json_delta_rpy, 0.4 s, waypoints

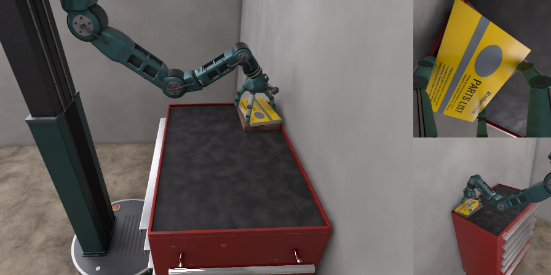R 642 10 40, -5 -1 -100, -98 -17 5, 148, tips 0 -94 147, 65 38 154, -67 39 153. Camera 429 -972 592, 3 82 -57, 100 -4 0

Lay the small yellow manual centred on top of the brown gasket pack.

{"arm": {"position": {"x": 0.1, "y": 0.0, "z": -0.1}, "rotation": {"roll": 0.1, "pitch": -0.2, "yaw": 0.0}, "thumb": {"thumb_x": 0.0, "thumb_y": -1.8, "thumb_z": -0.3}, "index": {"index_x": 1.1, "index_y": 1.0, "index_z": 0.0}, "middle": {"middle_x": -1.2, "middle_y": 1.1, "middle_z": 0.0}}}
